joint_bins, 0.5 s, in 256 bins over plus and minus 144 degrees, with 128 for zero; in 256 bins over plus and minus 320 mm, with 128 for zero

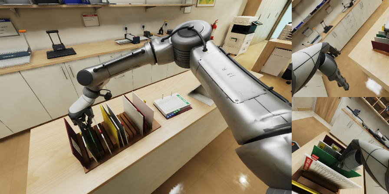R joints 104 27 -94 93 133 -41 -46, 538 152 154, 0 0 -100, -38 93 0, 0, tips 17 44 134, 18 56 136, 7 47 78, -11 44 70. L joints 0 84 45 129 91 -99 36, 429 500 378, 0 0 -100, -100 -1 0, 104, tips 9 10 133, 25 -112 135, 6 -113 135, -11 -113 131. Torso joints 736. Base. Head -14 38. Camera 139 -17 588, 76 -19 -62, -24 -97 0

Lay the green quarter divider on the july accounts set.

131 130 131 128 131 124 129 0 129 132 124 129 123 124 128 128 126 128 128 126 128 128 128 128 128 128 128 255 128 128 128 128 128 128 128 128 128 128 128 128 127 128 128 128 128 128
